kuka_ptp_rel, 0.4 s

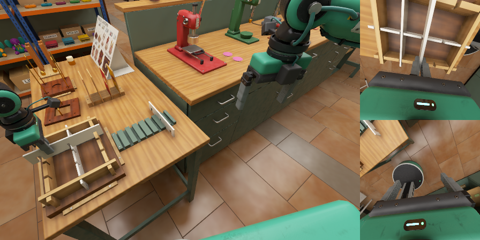R joints 134 65 -108 127 -63 97 -119, 404 -295 307, 0 0 -100, 0 -100 0, 110. L joints 88 64 -88 113 89 -90 -18, 523 336 124, 0 0 -100, -92 -39 0, 5. Torso joints 578. Base. Camera 133 -17 570, 68 -15 -72, -22 -98 0

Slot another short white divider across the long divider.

L: PTP_REL {A1 -0.66, A2 0.25, A3 -0.22, A4 -0.04, A5 -0.57, A6 0.67, A7 -0.68}
L: GRIP(0.0)
